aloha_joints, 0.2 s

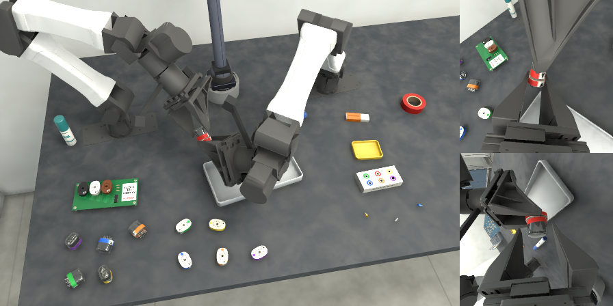R joints 64 -44 143 37 101 -85, 234 -111 141, 46 52 -72, -39 -60 -69, 50. L joints 42 38 81 59 31 68, 255 -101 119, -56 -64 -52, -55 76 -35, 23. Camera 788 -183 820, -56 15 -81, 26 97 -1
[0.736, 0.662, 1.414, 1.033, 0.548, 1.187, 0.31, 1.122, -0.762, 2.501, 0.650, 1.759, -1.477, 0.66]

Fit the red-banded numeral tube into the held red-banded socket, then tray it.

[0.736, 0.662, 1.414, 1.033, 0.548, 1.187, 0.18, 1.114, -0.761, 2.501, 0.650, 1.747, -1.472, 0.66]
